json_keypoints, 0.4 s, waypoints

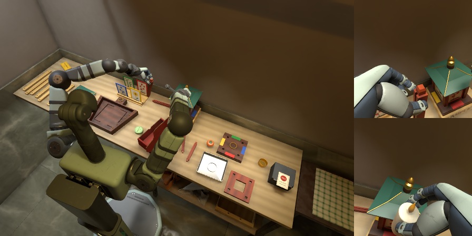R 584 -179 315, 20 43 -88, 91 -42 0, 29, tips 13 16 105, 20 57 105, 5 58 105, -8 36 47. L 586 1 371, -5 -59 -81, -100 3 4, 8, tips 12 -23 105, 13 -51 105, 5 -37 60, -8 -34 52. Base. Camera -227 -420 1204, 59 18 -79, 33 -94 3
{"right": {"points": [559.6, -230.9, 419.9, 561.5, -168.5, 314.5, 606.0, -189.1, 314.5], "thumb": [12.8, 16.0, 104.7], "index": [20.2, 57.2, 105.4], "middle": [5.1, 58.1, 105.2], "ring": [-8.4, 36.0, 46.6]}, "left": {"points": [591.8, 71.8, 467.9, 571.8, 1.4, 371.8, 599.5, 0.5, 370.7], "thumb": [12.3, -23.4, 104.6], "index": [13.4, -50.5, 105.2], "middle": [5.3, -37.0, 59.5], "ring": [-8.5, -33.8, 52.5]}, "base": [0.0, 0.0, 0.000]}

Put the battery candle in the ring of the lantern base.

{"right": {"points": [559.5, -231.2, 419.7, 567.8, -171.5, 314.5, 599.5, -186.1, 314.5], "thumb": [14.0, 37.5, 99.5], "index": [18.7, 47.4, 102.3], "middle": [4.8, 46.1, 101.0], "ring": [-8.4, 35.9, 46.8]}, "left": {"points": [591.5, 72.0, 467.6, 575.6, 1.3, 371.4, 595.6, 0.8, 370.6], "thumb": [12.6, -26.9, 103.8], "index": [13.8, -47.5, 104.4], "middle": [5.2, -36.8, 61.1], "ring": [-8.5, -33.8, 52.4]}, "base": [-13.8, -107.3, -0.053]}
